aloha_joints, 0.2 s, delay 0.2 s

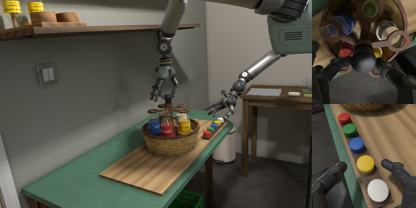R joints -9 56 -36 101 -25 7 114, 392 -183 78, 37 72 -59, 89 -46 -1, 57, tips 0 -38 145, 23 103 129, 0 37 147, -23 102 129. L joints 110 17 -131 89 -55 19 -148, 577 133 280, 0 0 -100, -63 -78 0, 34, tips 0 26 144, 23 -78 145, 0 -26 146, -23 -80 145. Torso joints 919. Camera 106 1218 564, 43 -86 -26, -90 -42 -9
[1.913, 0.303, -2.283, 1.558, -0.968, 0.327, -2.579, 0.27, 0.000, 0.026, 0.144, 0.023, -0.078, 0.145, 0.000, -0.026, 0.146, -0.023, -0.080, 0.145, -0.149, 0.970, -0.620, 1.770, -0.436, 0.122, 1.989, 0.45, 0.000, -0.038, 0.145, 0.023, 0.103, 0.129, 0.000, 0.037, 0.147, -0.023, 0.102, 0.129, 0.919]

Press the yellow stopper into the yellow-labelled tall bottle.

[1.951, 0.277, -2.351, 1.572, -0.898, 0.359, -2.943, 0.15, 0.000, -0.005, 0.130, 0.023, -0.079, 0.145, 0.000, 0.021, 0.121, -0.023, -0.079, 0.145, -0.150, 0.971, -0.620, 1.770, -0.435, 0.123, 1.989, 0.46, 0.000, -0.038, 0.145, 0.023, 0.103, 0.129, 0.000, 0.037, 0.147, -0.023, 0.102, 0.129, 0.919]
